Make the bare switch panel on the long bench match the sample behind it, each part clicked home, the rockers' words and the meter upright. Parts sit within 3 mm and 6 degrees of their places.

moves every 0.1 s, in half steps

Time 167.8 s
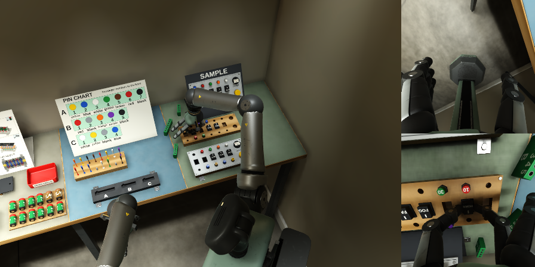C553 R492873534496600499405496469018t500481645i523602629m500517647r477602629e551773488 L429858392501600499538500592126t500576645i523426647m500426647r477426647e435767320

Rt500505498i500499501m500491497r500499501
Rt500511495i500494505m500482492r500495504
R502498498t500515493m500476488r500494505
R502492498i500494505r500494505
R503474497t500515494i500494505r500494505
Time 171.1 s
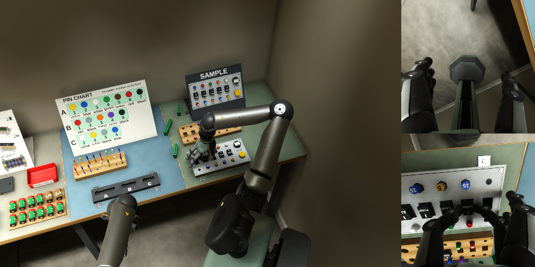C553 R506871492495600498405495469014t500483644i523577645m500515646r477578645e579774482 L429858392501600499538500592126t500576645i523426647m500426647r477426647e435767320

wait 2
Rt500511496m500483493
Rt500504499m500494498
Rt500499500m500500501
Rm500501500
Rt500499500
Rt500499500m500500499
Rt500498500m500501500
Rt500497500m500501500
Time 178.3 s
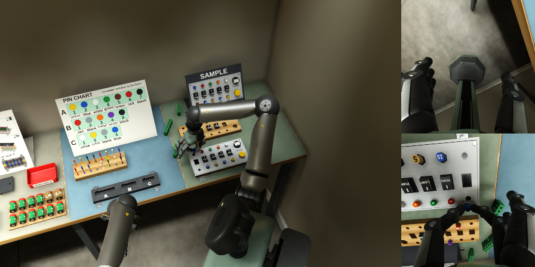C553 R493864500497600500405498469009t500485644i523578645m500512646r477578645e565768483 L429858392501600499538500592126t500576645i523426647m500426647r477426647e435767320

R499514496
R500502498
hold
hold
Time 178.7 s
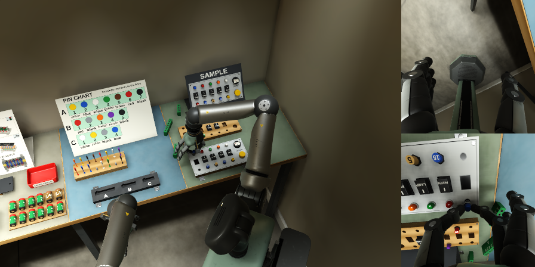C553 R493866499497600500405497469009t500485644i523578645m500512646r477578645e565769484 L429858392501600499538500592126t500576645i523426647m500426647r477426647e435767320

R502500498500500502500
R502502498502500502500
R502506498
R502508498502500500500
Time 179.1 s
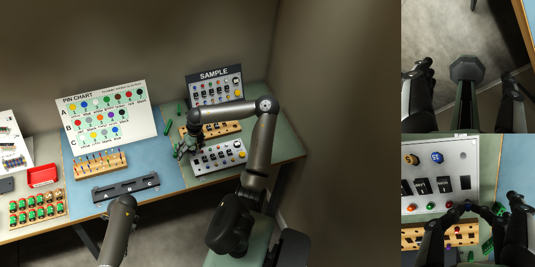C553 R493867499496600500405496469009t500485644i523578645m500512646r477578645e565770484 L429858392501600499538500592126t500576645i523426647m500426647r477426647e435767320

R500512498
R501514496
R503514497
R502510498
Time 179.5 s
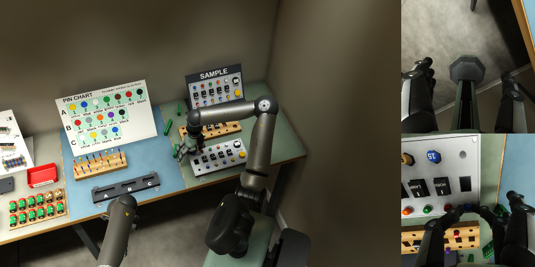C553 R493870499496600501405497469009t500485644i523578645m500512646r477578645e565772485 L429858392501600499538500592126t500576645i523426647m500426647r477426647e435767320

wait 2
Rt500508497i500499500m500487495
hold
Rt500506498m500490496
Rt500502499i500501500m500497499
Rt500499500m500501500
hold
Rt500499500m500501500
Rt500499500
Rt500497500m500503500
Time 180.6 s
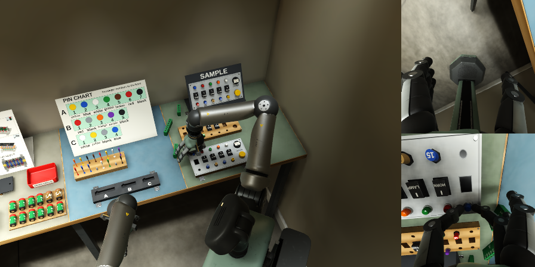C553 R493871500496600501405497469013t500483645i523578645m500514647r477578645e565772486 L429858392501600499538500592126t500576645i523426647m500426647r477426647e435767320

Rt500496500m500503500
Rt500497500i500504498m500504500r500505498
Ri500514492r500514492
Ri500518489r500517489
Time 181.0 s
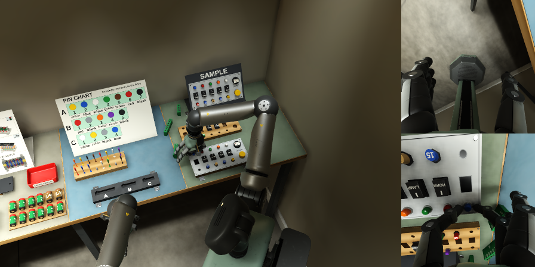C553 R493871500496600501405497469020t500480645i523587641m500518647r477586641e565772486 L429858392501600499538500592126t500576645i523426647m500426647r477426647e435767320

Ri500515490r500516489
R500494498i500511492r500512491
R499476496i500507494r500508494
R497462495498500502500i500505496
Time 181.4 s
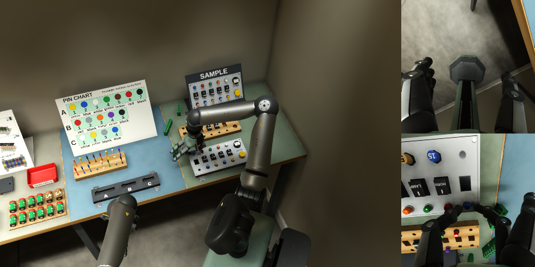C553 R492868499496600501405496469021t500480645i523600631m500518647r477601630e565771485 L429858392501600499538500592126t500576645i523426647m500426647r477426647e435767320

R484472490r500502498
R474496488498500502500
R479514491
R493520496r500503497
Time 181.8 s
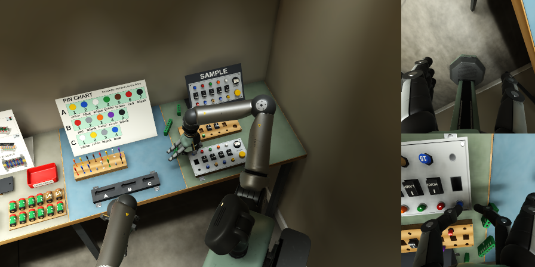C553 R488867498496600499405495469021t500480644i523603629m500519647r477599632e562770485 L429858392501600499538500592126t500576645i523426647m500426647r477426647e435767320

R500524498
R500532498t500500501
R498532498
hold
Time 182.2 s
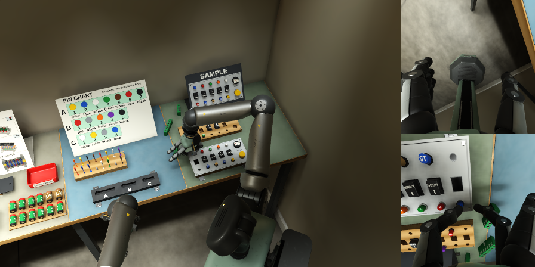C553 R489868498496600500405497469020t500481643i523603629m500519647r477600632e561770485 L429858392500600500538500592126t500576645i523426647m500426647r477426647e435767321

Rt500498503
hold
R500524498t500498504
R500502502
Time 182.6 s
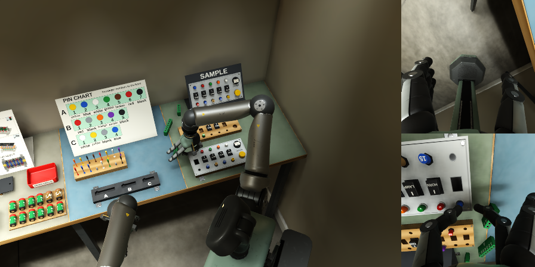C553 R488867498497600500405497469021t500480644i523603629m500519647r477600631e560769485 L429858392501600500538500592126t500576645i523426647m500426647r477426647e435767321

R504480511
R513478544
R522484575500500502500t500501500
R526496592t500501498
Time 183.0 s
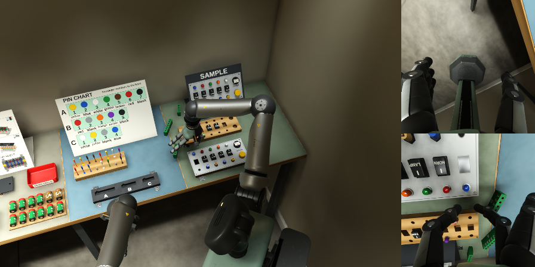C553 R491865510496600499405496469022t500479647i523603629m500519647r477600631e562770485 L429858392501600499538500592126t500576645i523426647m500426647r477426647e435767320

R525504590
R519518572502500498500
R513528550
R507530522e484510509
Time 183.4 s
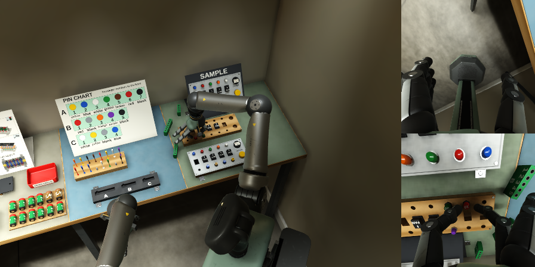C553 R495870525497600499405497469021t500479645i523603629m500519647r477600631e559772487 L429858392501600499538500592126t500576645i523426647m500426647r477426647e435767320

R505524505
R502514498
R501504496
hold
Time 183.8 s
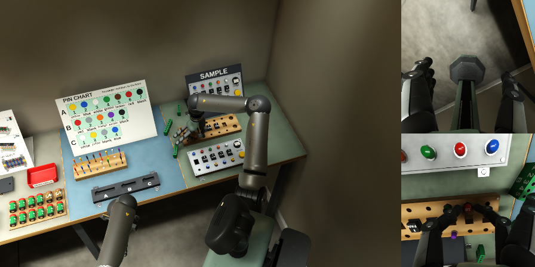C553 R495873525497600500405497469021t500479645i523603629m500519647r477600631e558773487 L429858392501600499538500592126t500576645i523426647m500426647r477426647e435767320

hold
Rt500501500m500498500r500503498
R501500496t500505500m500495500
Rm500495500
Rt500505500m500495500
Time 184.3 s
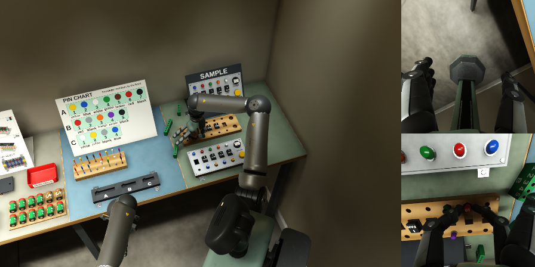C553 R495873525497600500405497469014t500483645i523603629m500514647r477602629e558773488 L429858392501600499538500592126t500576645i523426647m500426647r477426647e435767320

Rt500505500m500495500
R500496498t500505500
Rt500503499m500494498r500499501
R502492498t500508496i500497503m500485493r500495504
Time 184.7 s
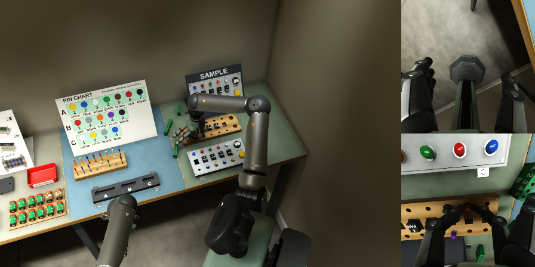C553 R495872525497600500405497469009t500485645i523603629m500512647r477602630e558773487 L429858392501600499538500592126t500576645i523426647m500426647r477426647e435767320

R503476497502500502500t500514493i500494505m500477488r500494505
R502456492t500512494i500492506m500481490r500494505
R504446472t500507497i500494505m500488495r500494505
R506448448t500505498i500494505m500491496r500494505
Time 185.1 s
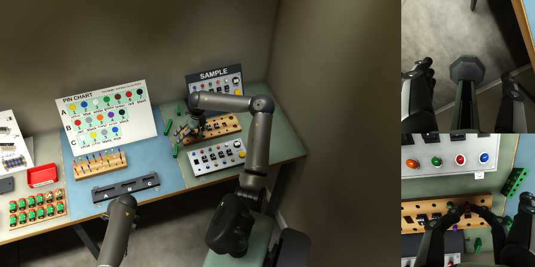C553 R495864521496600500405496469008t500486644i523595635m500511646r477595636e561770485 L429858392501600499538500592126t500576645i523426647m500426647r477426647e435767320

R509466424i500493505r500493505
R511486404498500500500r500493504
R513498396498500502500r500496503
R513498396498500502500i500496502m500489496r500495503
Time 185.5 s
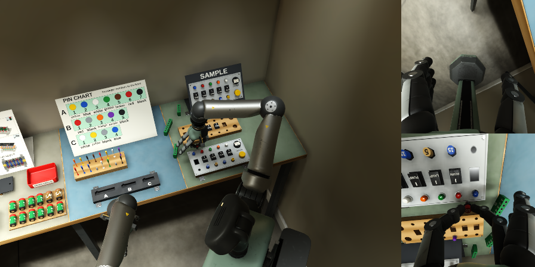C553 R497861501495600500405495469008t500486644i523588640m500511646r477588640e570769482 L429858392501600499538500592126t500576645i523426647m500426647r477426647e435767320

R511498396498500502500i500496502m500490496r500495503e530504493
R510500400498500502500i500496502r500499501e524504493
R511506414t500508497i500496502m500487494r500499501e515506499
R509512434t500509496i500496502m500485493r500499500
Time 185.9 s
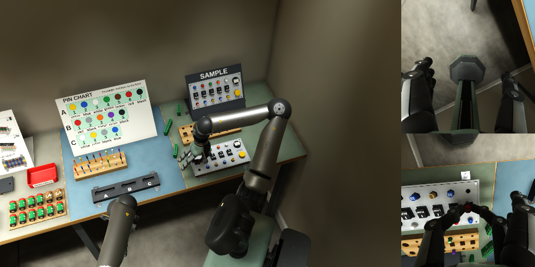C553 R499862481494600499405494469008t500486644i523583643m500511646r477586642e576770481 L429858392501600499538500592126t500576645i523426647m500426647r477426647e435767320

R504518462t500508497i500496502m500487494r500502498
R502522482t500505498i500496502m500491496
R502514492
hold
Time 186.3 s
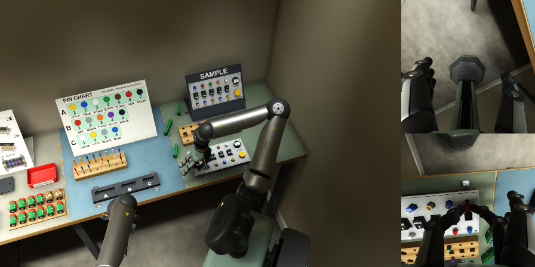C553 R500866478494600498405494469008t500485644i523579645m500511646r477583644e576772483 L429858392501600499538500592126t500576645i523426647m500426647r477426647e435767320

hold
R500498498
hold
hold
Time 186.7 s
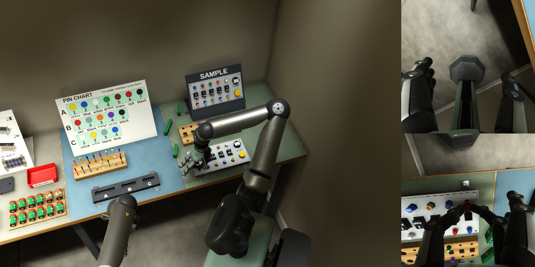C553 R500866478494600498405494469008t500485644i523579645m500511646r477583644e576772483 L429858392501600499538500592126t500576645i523426647m500426647r477426647e435767320

R503502497500500502500
R503504497501498504500
R503506497
R501508496
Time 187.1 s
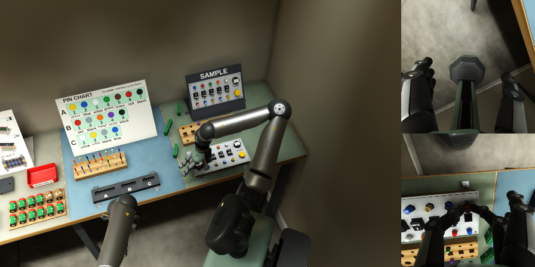C553 R500867478492600499406492468008t500485644i523579645m500511646r477583644e577774483 L429858392501600499538500592126t500576645i523426647m500426647r477426647e435767320

R500512498
R500514498
R500514498
R503510497
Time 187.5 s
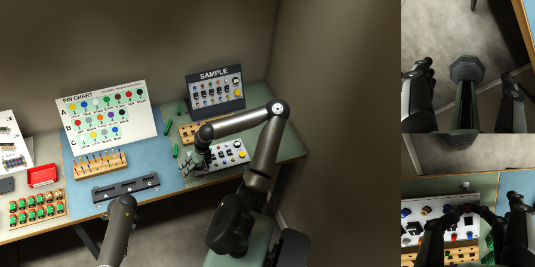C553 R500870478492600499406492468008t500485644i523579645m500511646r477583644e576775484 L429858392501600499538500592126t500576645i523426647m500426647r477426647e435767320

R503506497
R500500498
Rt500507497i500499500m500488495
Rt500509497m500486494
Rt500505498m500492497r500505497
Rt500501499i500501500m500497499r500502499
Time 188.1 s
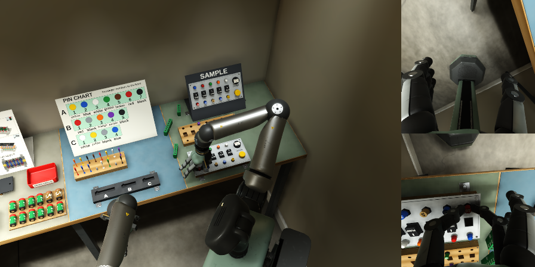C553 R500871478492600499406492468008t500486644i523578645m500511646r477583644e576776485 L429858392501600499538500592126t500576645i523426647m500426647r477426647e435767320

Rt500499500m500501500r500499500
Rr500499501
Rt500499500m500501500
Rt500499500m500501500
Rt500496500i500505497m500504500r500504497
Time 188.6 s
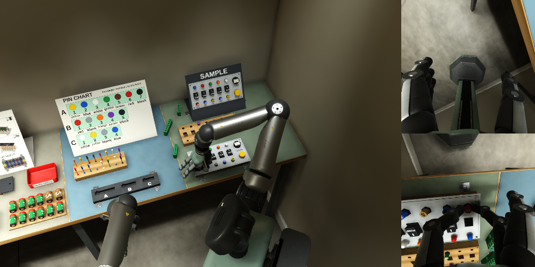C553 R500871478492600499406492468012t500484644i523579645m500514646r477583644e576776485 L429858392501600499538500592126t500576645i523426647m500426647r477426647e435767320

Rt500495501m500505500
Rt500495501m500503500r500503498
Rt500495501r500500501
hold
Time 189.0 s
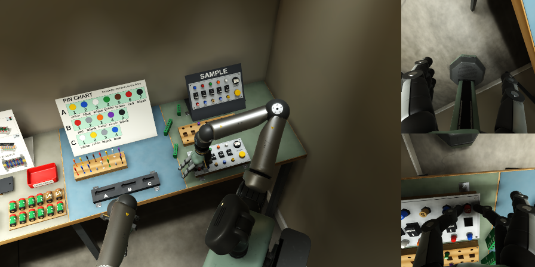C553 R500871478492600499406492468019t500481644i523584642m500517646r477587641e576776485 L429858392501600499538500592126t500576645i523426647m500426647r477426647e435767320

Rr500500501
R502496498r500501499
R501478496
R495462495500502498500t500499500i500504498r500505497
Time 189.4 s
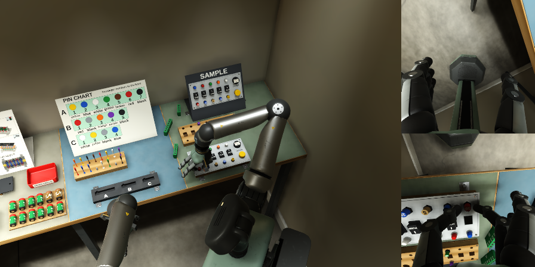C553 R499868477492600498406492468021t500478645i523584642m500517646r477587641e577775484 L429858392501600499538500592126t500576645i523426647m500426647r477426647e435767320

R481472492501502496500t500501500i500510494m500501500r500510493
R470496489499500496500i500514491r500510492
R477514493i500513491r500506496
R493522496i500509493
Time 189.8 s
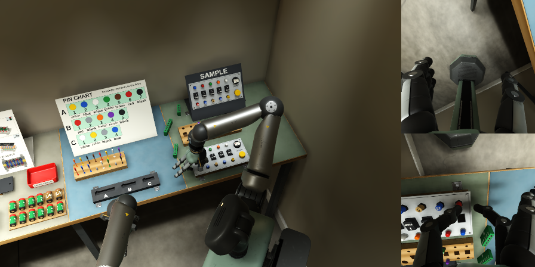C553 R495867476495600498405495469021t500479644i523599633m500518646r477595636e570770484 L429858392501600499538500592126t500576645i523426647m500426647r477426647e435767320

R500526498r500504497
R500534498r500506495
R498532498t500499502
hold
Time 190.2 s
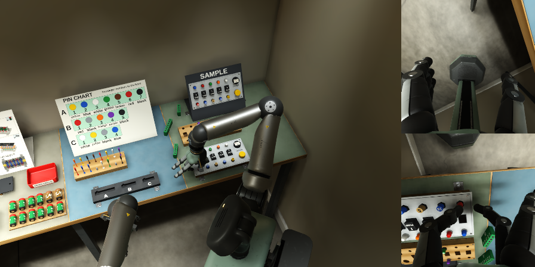C553 R496868476496600500405496469019t500481642i523601630m500518646r477601631e568770484 L429858392500600500538500592126t500576645i523426647m500426647r477426647e435767321

R497530497497500503500t500498504
Rr500501499
R498526498t500496505i500501499m500502500r500501498
R500502500t500495505
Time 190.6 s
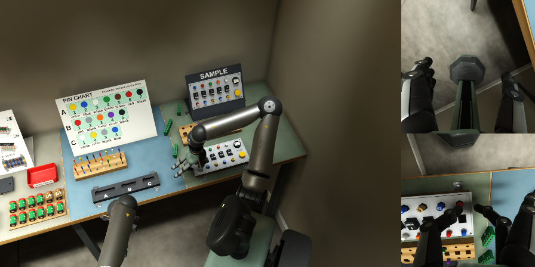C553 R495867476497600499405497469021t500480644i523601630m500519646r477600631e567769484 L429858392501600500538500592126t500576645i523426647m500426647r477426647e435767321

R504480509i500501499r500503497
R519478543t500495503i500502498r500502498
R533484573t500499500
R541492589t500502498e534512495
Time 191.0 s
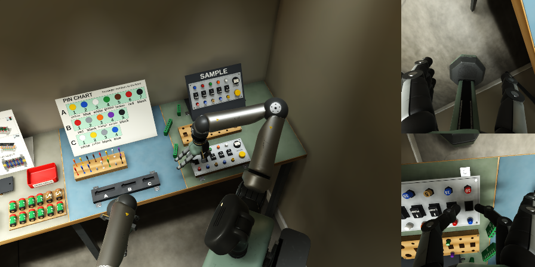C553 R499864488495600498405494468026t500476647i523601631m500520646r477598633e574772483 L429858392501600499538500592126t500576645i523426647m500426647r477426647e435767320

R542496594
R538500593r500503498
R538500595502500498500
R538500593r500504496
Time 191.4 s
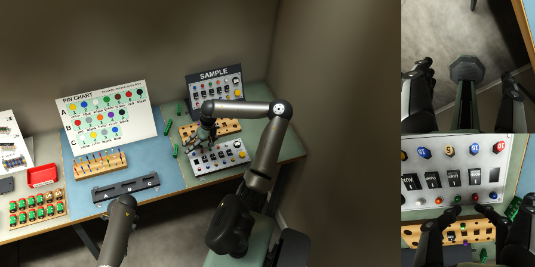C553 R508865509495600498405495468024t500478645i523601631m500520646r477600632e579773482 L429858392501600499538500592126t500576645i523426647m500426647r477426647e435767320

R541500591r500503497
R541500591
R538500593
R537500590e465496510
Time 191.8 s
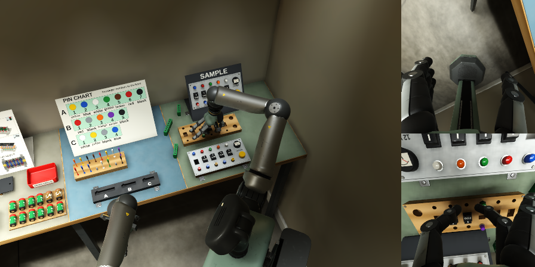C553 R516865530495600498405495468024t500478645i523601631m500520646r477602629e576773483 L429858392501600499538500592126t500576645i523426647m500426647r477426647e435767320

R534502586
R528514568
R520528546
R512532521
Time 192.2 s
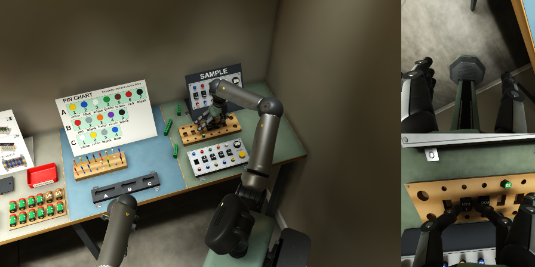C553 R522870544496600498405495468024t500478645i523601631m500520646r477602629e570775486 L429858392501600499538500592126t500576645i523426647m500426647r477426647e435767320

R505526505
R500514498
hold
hold
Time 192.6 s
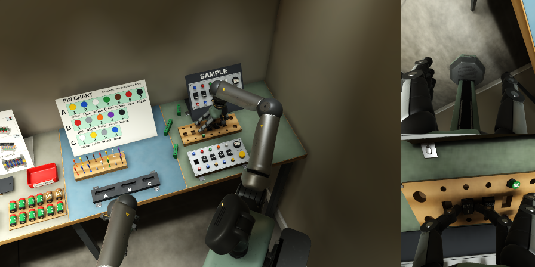C553 R522873544496600499405495468024t500478645i523601631m500520646r477602629e570777487 L429858392501600499538500592126t500576645i523426647m500426647r477426647e435767320

hold
R501500496t500502500i500502498m500499501
R499500496500500498500t500505500m500496501
Rm500495500
Rt500505500i500502498m500495500
Rt500503499i500501499m500495498r500499501
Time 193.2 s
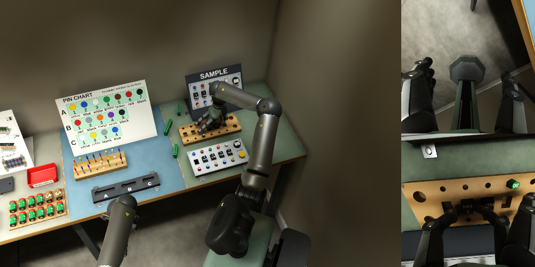C553 R522873544497600499405497468018t500481645i523601631m500516647r477602629e569777487 L429858392501600499538500592126t500576645i523426647m500426647r477426647e435767320

Rt500509496i500499501m500487494r500495504
R500498498t500515493i500496503m500479489r500494505
R500494498t500515493i500494505m500478489r500494505
R501474496t500516494i500493505m500478490r500494505
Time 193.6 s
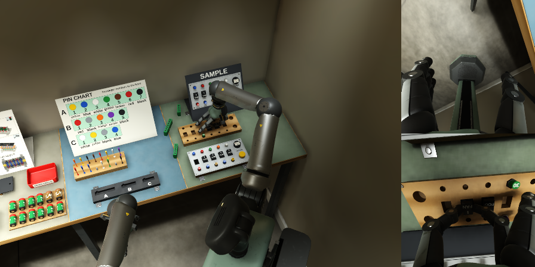C553 R522873544497600499405496468014t500482644i523597634m500514646r477597634e569777487 L429858392501600499538500592126t500576645i523426647m500426647r477426647e435767320

R500454492i500494505r500493505
R492444474i500494504r500493505
R480446450i500494504r500493504
R469466427r500493504
